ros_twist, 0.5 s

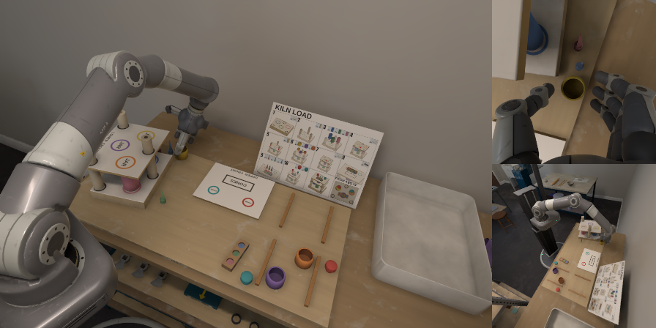R 668 335 905, -19 28 -94, 83 56 0, 71, tips 0 -49 176, 30 45 178, 0 45 178, -30 46 178. Base. Camera 56 -460 1711, 59 44 -67, 66 -75 8

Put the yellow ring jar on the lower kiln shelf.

twist: {linear: {x: -0.001, y: 0.000, z: -0.071}, angular: {x: 0.00, y: 0.00, z: 0.00}}
gripper: {position: 0.049}
thumb: {thumb_x: 0.000, thumb_y: 0.012, thumb_z: 0.000}
index: {index_x: 0.000, index_y: -0.014, index_z: 0.001}
middle: {middle_x: 0.000, middle_y: -0.014, middle_z: 0.000}
ring: {ring_x: 0.000, ring_y: -0.014, ring_z: 0.000}
cmd_vel: {linear: {x: 0.000, y: 0.000}, angular: {z: 0.000}}
